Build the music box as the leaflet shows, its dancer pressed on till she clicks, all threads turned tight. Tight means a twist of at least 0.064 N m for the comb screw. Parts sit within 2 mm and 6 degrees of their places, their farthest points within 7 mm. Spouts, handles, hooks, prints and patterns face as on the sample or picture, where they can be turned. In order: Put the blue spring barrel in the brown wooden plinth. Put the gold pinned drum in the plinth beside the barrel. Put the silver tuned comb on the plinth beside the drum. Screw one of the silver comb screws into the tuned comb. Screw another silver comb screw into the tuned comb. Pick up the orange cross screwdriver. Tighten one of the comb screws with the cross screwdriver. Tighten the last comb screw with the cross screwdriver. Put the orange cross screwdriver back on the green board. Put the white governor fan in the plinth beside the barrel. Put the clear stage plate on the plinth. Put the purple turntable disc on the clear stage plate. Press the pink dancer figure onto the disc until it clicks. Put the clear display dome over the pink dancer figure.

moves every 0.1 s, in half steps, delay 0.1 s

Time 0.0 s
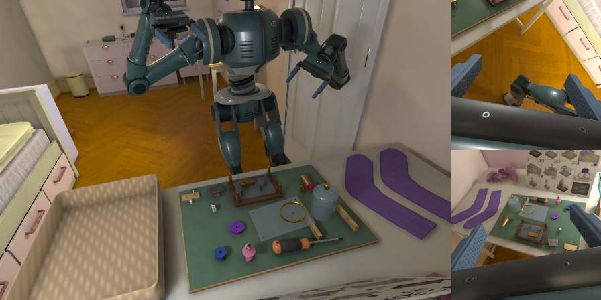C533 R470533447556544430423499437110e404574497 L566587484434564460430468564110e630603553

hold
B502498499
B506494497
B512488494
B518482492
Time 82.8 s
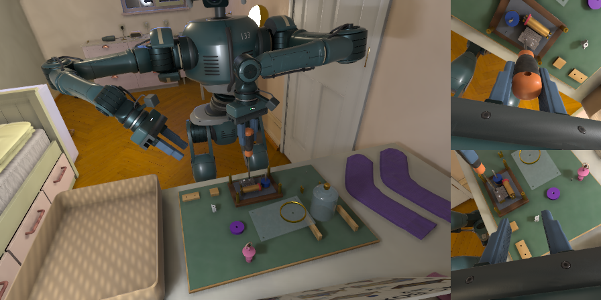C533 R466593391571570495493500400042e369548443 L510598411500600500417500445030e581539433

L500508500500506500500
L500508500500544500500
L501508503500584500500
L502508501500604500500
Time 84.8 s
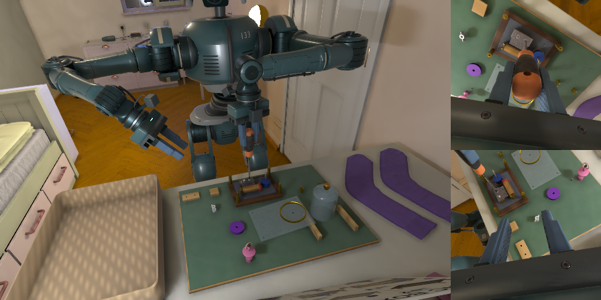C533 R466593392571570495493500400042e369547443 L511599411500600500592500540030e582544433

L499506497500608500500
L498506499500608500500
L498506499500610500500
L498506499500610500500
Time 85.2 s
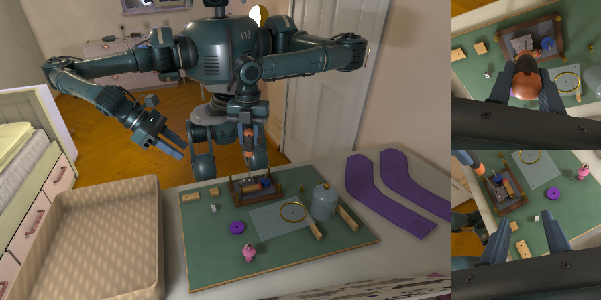C533 R466593392571570495493500400042e369547443 L511599411500600500593500462030e582544433

L498506499500602500500
L500506500500564500500
L500506500500524500500
hold
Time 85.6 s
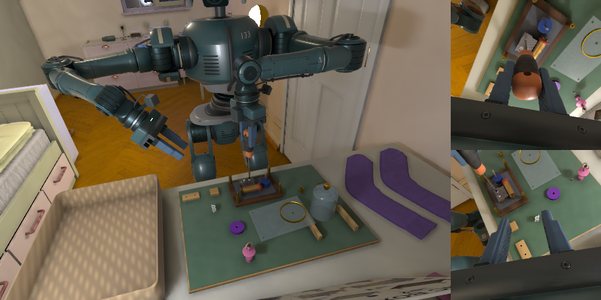C533 R466593392571570495493500400042e369547443 L510599411500600500549500413030e581545433

hold
L500500500
L500496500500494500500
L501494498500456500500
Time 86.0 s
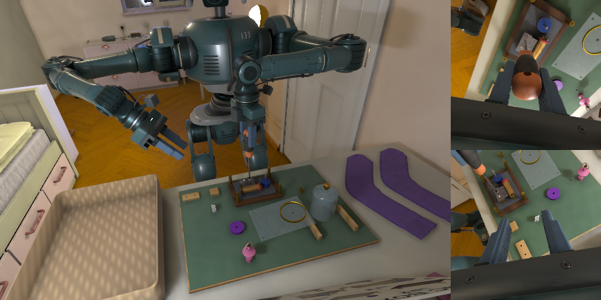C533 R466593391571570495493500400042e369547443 L510599411500600500548500412030e581545433

L503496499500416500500
L503498499498396499500e502490501
L502500501498392499500
L502500501500392500500
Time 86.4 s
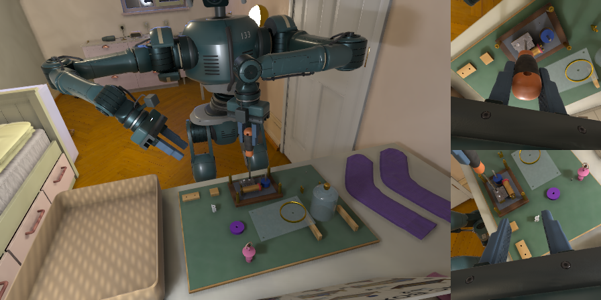C533 R466593391571570495493500400042e369547443 L511598411501600500590499456030e582544433

L502500501500394500500
L502500501500392500500
L501500503500392500500
L501500503498392499500e502492501
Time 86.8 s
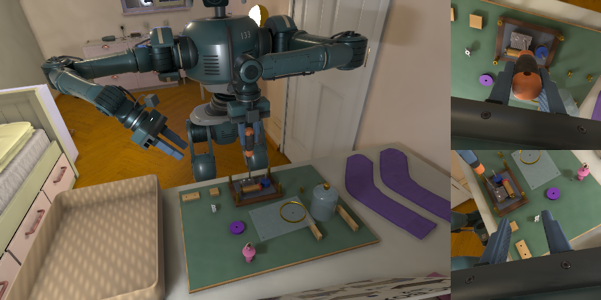C533 R466593391571570495493500400042e369547443 L511598411500600500594500534030e582543433

L499500502498394499500
L499498502500394500500
L499500502500392500500
L500500500498392499500e502492501
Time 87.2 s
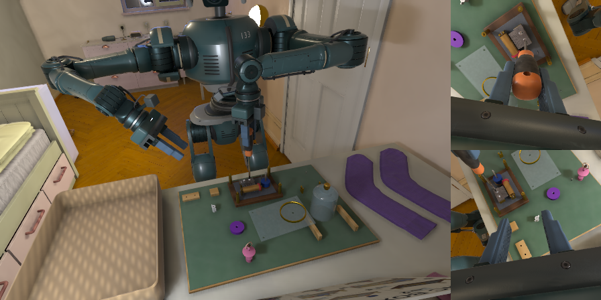C533 R466593391571570495493500400042e369547443 L511598411500600501542499591030e582542433

L499500502498392499500
L498498503500392500500
L499500502500392500500
L498500499498392499500e502488501
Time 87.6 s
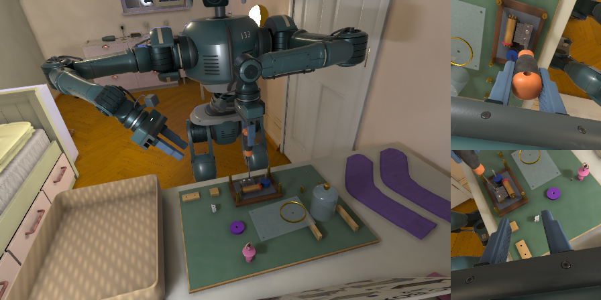C533 R466593391571570495493500400042e369547443 L511598412500600501463499593030e582541433

L497500501498392499500
L497498501500392500500
L498500499500392500500
L499500497498392499500
